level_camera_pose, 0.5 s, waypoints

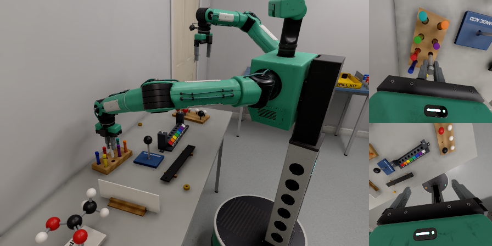R 105 247 1308, 0 100 0, 60 0 80, 110. L -343 609 943, 0 100 0, 95 0 -32, 16. Base. Camera 722, 1 45 89, 100 -2 0
R526562577500600500560500580110 L414652486500600500595500468016 B500500500

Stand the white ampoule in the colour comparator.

L427632501500600500595499468012
